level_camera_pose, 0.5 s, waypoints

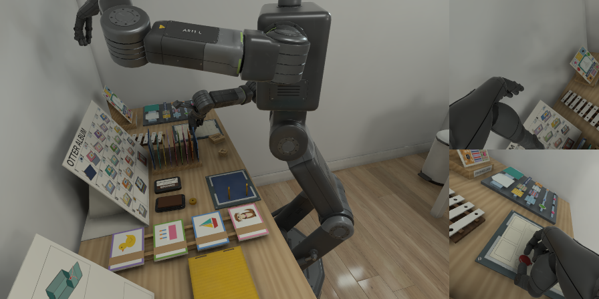R -182 595 1079, -20 98 -5, -24 0 97, 7, tips 18 31 106, 18 63 108, 6 44 67, -10 42 60, -21 40 54. L -393 151 903, 0 100 5, 98 1 -20, 96, tips 15 12 123, 21 -106 124, 4 -106 125, -13 -107 122, -28 -104 102. Base. Camera 1419, -3 54 84, 100 5 0
R455649520480598495476500597007t500500500i500500500m500500500r500500500l500500500 L402538476500600505598501480096t500500500i500500500m500500500r500500500l500500500 B500500500

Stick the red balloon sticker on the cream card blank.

R454652519491599494473503596003t500503499i501497499m500501501
